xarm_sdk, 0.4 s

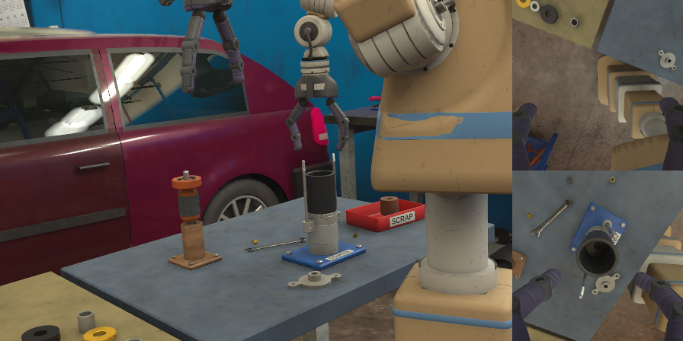R 317 -212 252, 1 0 -100, -100 -3 -1, 77, tips 0 -47 146, 0 47 147. L 300 240 426, 0 0 -100, 0 -100 0, 126, tips 0 75 146, 0 -74 147. Base. Camera -159 1047 470, 44 -88 -19, -90 -43 -7
right.set_servo_cartesian([317.4, -212.2, 252.5, -179.6, 0.3, -88.4])
right.set_gripper_position(522)
right.move_thumb(0.0, -47.4, 145.9)
right.move_index(0.0, 46.6, 146.6)
left.set_servo_cartesian([300.4, 239.7, 426.2, -180.0, 0.1, 0.0])
left.set_gripper_position(850)
left.move_thumb(0.0, 74.6, 146.0)
left.move_index(0.0, -74.1, 146.5)
base.move(0.0, 0.0, 0.0)

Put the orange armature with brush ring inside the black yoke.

right.set_servo_cartesian([317.8, -212.6, 263.9, -179.9, 0.2, -88.4])
right.set_gripper_position(521)
right.move_thumb(0.0, -47.2, 145.9)
left.set_servo_cartesian([300.7, 239.7, 426.1, -180.0, 0.1, 0.0])
base.move(0.0, -0.1, 0.0)
